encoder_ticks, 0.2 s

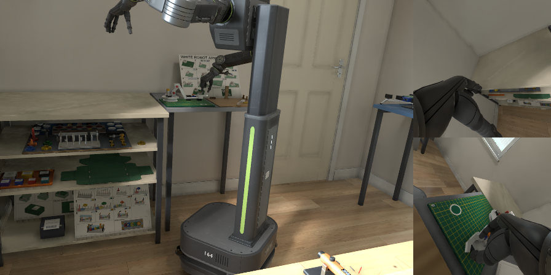R joints -10 60 -13 98 89 -47 -71, 398 -347 871, 13 -5 -99, 42 91 1, 16, tips 13 19 105, 13 59 106, 6 36 62, -9 34 55, -18 33 50. L joints -61 74 80 131 80 -76 26, 380 402 1196, 0 0 -100, -100 0 0, 81, tips 13 10 103, 18 -89 104, 3 -90 105, -11 -90 102, -24 -88 86. Torso joints 846. Base. Camera -635 1472 1205, 46 -84 -29, -86 -50 6
1935,2735,1901,3164,3064,1512,1242,16,13,19,105,13,59,106,6,36,62,-9,34,55,-18,33,50,1355,2894,2964,3538,2962,1187,2347,81,13,10,103,18,-89,104,3,-90,105,-11,-90,102,-24,-88,86,846,0,0,2048

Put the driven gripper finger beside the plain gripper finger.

1775,2799,2023,3128,3243,1455,1074,16,13,19,105,13,59,106,6,36,62,-9,34,55,-17,33,50,1355,2895,2963,3538,2962,1187,2348,81,13,10,103,18,-89,104,3,-90,105,-11,-90,102,-24,-88,86,846,0,0,2048
